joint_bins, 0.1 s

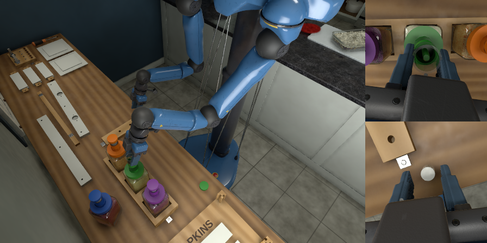R joints 14 -15 118 1 -83 -4, 405 -291 924, 34 -6 -94, -18 -98 0, 42. L joints -15 33 92 -1 -104 3, 646 65 1111, 33 -7 -94, -20 -98 0, 36. Torso joints 794. Base. Camera 808 523 1913, -43 -45 -78, -73 68 1

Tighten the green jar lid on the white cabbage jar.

128 128 128 128 128 128 115 128 128 128 128 128 128 62 128 128 128 128
